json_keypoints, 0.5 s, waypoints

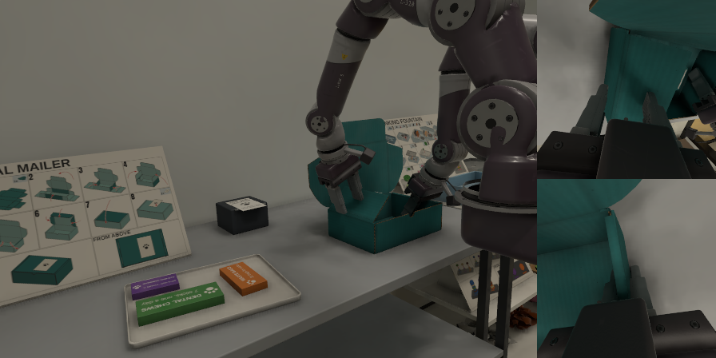R 464 -117 824, 52 0 -85, 0 -100 0, 14. L 447 125 911, 6 -37 -93, 2 -93 37, 50. Base. Camera -199 715 1153, 85 -49 -20, -51 -86 -7
{"right": {"points": [401.9, -117.4, 927.0, 464.3, -100.4, 824.5, 464.2, -134.3, 824.4]}, "left": {"points": [438.9, 169.7, 1022.5, 447.3, 92.8, 924.3, 445.7, 157.4, 898.3]}, "base": [0.0, 0.0, 0.000]}

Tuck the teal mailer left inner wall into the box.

{"right": {"points": [401.7, -117.1, 918.4, 466.5, -101.1, 817.3, 466.3, -133.5, 817.2]}, "left": {"points": [435.4, 159.9, 991.4, 445.1, 86.1, 891.1, 443.7, 151.4, 867.1]}, "base": [-0.1, 0.1, 0.000]}
